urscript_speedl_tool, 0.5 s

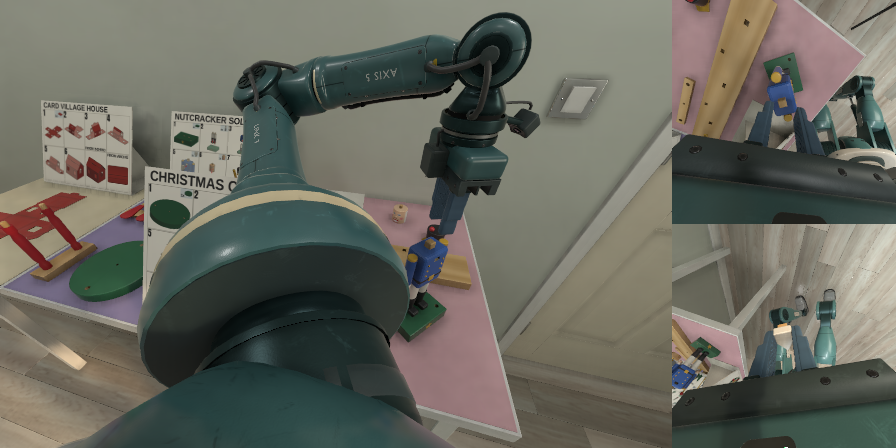R 460 333 -118, -30 91 29, 15 35 -93, 21. L 161 225 308, 2 100 0, 5 0 -100, 27. Base. Head 74 37. Camera 467, 0 61 80, 100 0 0

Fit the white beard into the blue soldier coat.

speedl(in_tool([-0.055, -0.126, 0.043, 0.30, 0.04, -0.61]), a=5) # right
rq_move(255) # right
speedl(in_tool([-0.010, -0.002, 0.013, 0.00, 0.00, 0.02]), a=5) # left
rq_move(255) # left
set_base([0.000, 0.000, 0.000])
set_head([0.00, 0.00])
